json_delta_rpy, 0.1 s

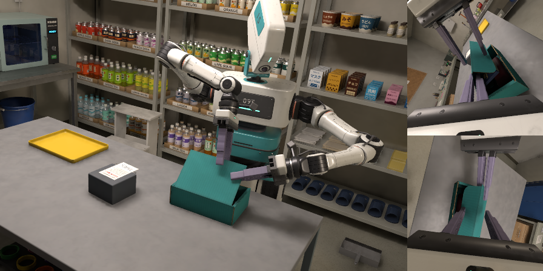R 524 18 157, 46 14 -88, 89 -7 46, 60. L 562 73 134, 21 -92 -33, -69 10 -72, 7. Base. Camera 1672 304 718, -89 -28 -37, -34 94 9

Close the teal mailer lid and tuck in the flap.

{"right": {"position": {"x": -0.5, "y": -0.4, "z": -8.2}, "rotation": {"roll": 0.2, "pitch": 0.7, "yaw": 0.0}}, "left": {"position": {"x": -3.9, "y": -0.1, "z": -4.4}, "rotation": {"roll": 0.2, "pitch": -4.0, "yaw": -0.1}, "grip": 0.00}}
